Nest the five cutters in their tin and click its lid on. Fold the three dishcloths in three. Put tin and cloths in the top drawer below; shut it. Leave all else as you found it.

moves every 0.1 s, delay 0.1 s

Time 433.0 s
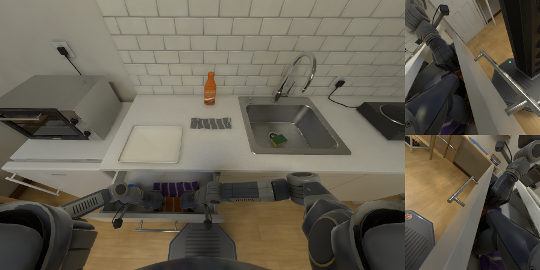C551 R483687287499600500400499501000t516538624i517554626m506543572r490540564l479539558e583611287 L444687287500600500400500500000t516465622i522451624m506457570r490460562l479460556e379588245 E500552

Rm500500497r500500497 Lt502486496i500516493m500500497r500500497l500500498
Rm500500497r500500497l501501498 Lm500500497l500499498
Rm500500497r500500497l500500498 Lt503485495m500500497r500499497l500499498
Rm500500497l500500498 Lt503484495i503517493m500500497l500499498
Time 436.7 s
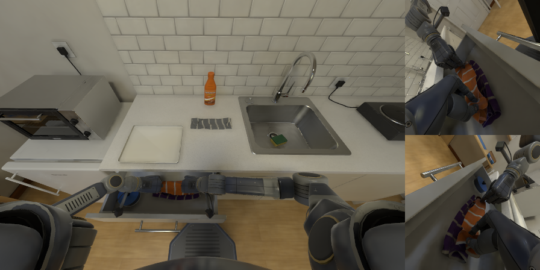C551 R485676307499596529400499500000t516538624i518554626m506545562r490543556l478542551e587610286 L443676307501596529400500501000t513464624i517450625m506455563r490457556l478458551e379588241 E500552

R502495493 L498495494
R502491489 L498491490
R503488487499500499500 L498487487499499501500e494485495
R503485487497500499500 L499484487497499501500e493482499
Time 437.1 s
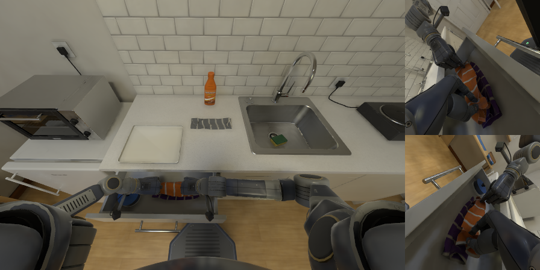C551 R485673303499596529400499500000t516538624i518554626m506545562r490543556l478542551e587610285 L443673304501596529400500501000t513464624i517450625m506455563r490457556l478458551e379586238 E500552

R503484489495500499500 L499483489496500500500e494483500
R502483490495500499500 L498483490495500500500e495484500
R502482490495500500500 L498482490495500501500
R502482492495500500500 L498481492496500501500
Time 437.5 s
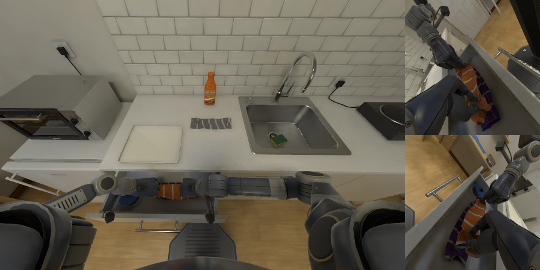C551 R485666299499597523400499500000t516538624i518554626m506545562r490543556l478542551e588609287 L443666299501597523400501501000t513464624i517450625m506455563r490457556l478458551e376578238 E500552

R502481494496500499500 L498481494496500501500
R502480496497500499500 L498480497496499501500
R502480497497500499500 L499479499497499500500
R502480498496500499500 L499479498497500500500e497483504
